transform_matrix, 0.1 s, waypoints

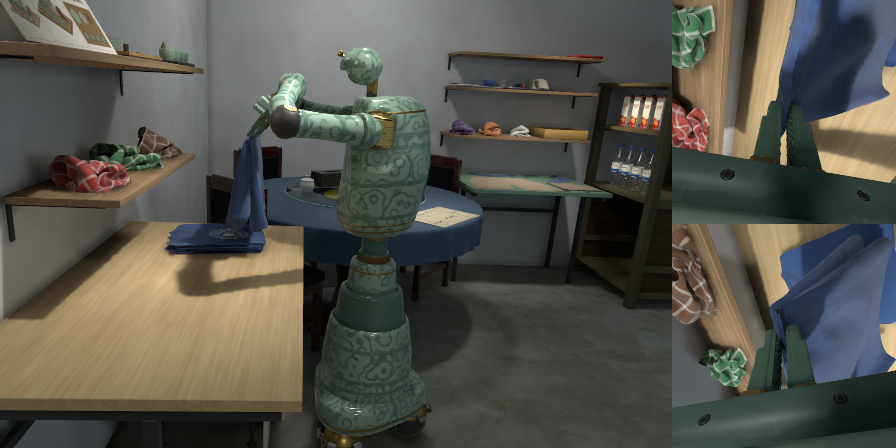R 448 -127 1226, 62 2 -79, -79 0 -62, 7. L 451 103 1228, 62 0 -79, -79 -1 -62, 7. Base. Camera 278 1833 1397, -7 -96 -26, -100 6 5
right matrix: 0.011 -0.786 0.618 0.448 -1.000 -0.002 0.015 -0.127 -0.011 -0.619 -0.786 1.226; gripper: 0.007
left matrix: 0.005 -0.786 0.618 0.451 -1.000 -0.006 0.000 0.103 0.004 -0.618 -0.786 1.228; gripper: 0.007
base: 0.000 0.000 0.000

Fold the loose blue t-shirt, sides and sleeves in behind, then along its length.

right matrix: 0.013 -0.787 0.617 0.449 -1.000 -0.006 0.013 -0.125 -0.006 -0.617 -0.787 1.226; gripper: 0.006
left matrix: 0.015 -0.786 0.618 0.452 -1.000 -0.014 0.007 0.104 0.003 -0.619 -0.786 1.227; gripper: 0.005
base: -0.005 -0.017 -0.019
